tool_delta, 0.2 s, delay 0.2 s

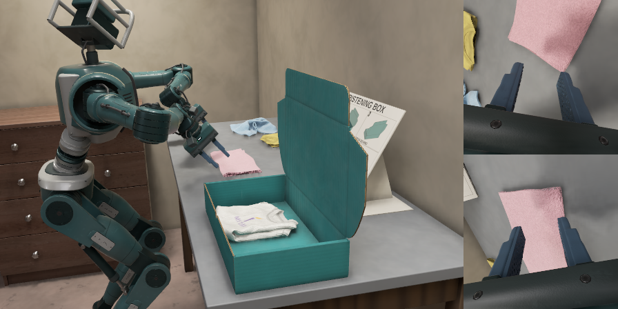R -57 444 1412, 63 76 14, -74 65 -17, 40. L -105 422 1620, 60 78 16, -73 62 -28, 41. Base. Camera 497, -1 29 96, 100 4 0

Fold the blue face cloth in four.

R479476473484500500521 L463452479481492472553 B500500500
